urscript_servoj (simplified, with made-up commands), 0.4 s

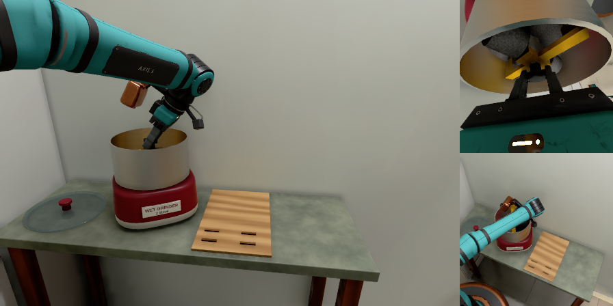R joints 11 -4 107 33 90 -114, 580 23 211, -9 57 -82, -99 -16 0, 35. Camera -68 -393 460, 90 26 -35, 28 -96 1
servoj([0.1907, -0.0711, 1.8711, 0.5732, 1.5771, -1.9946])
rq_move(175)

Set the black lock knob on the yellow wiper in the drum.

servoj([0.1910, -0.0714, 1.8716, 0.5731, 1.5779, -1.9944])
rq_move(140)
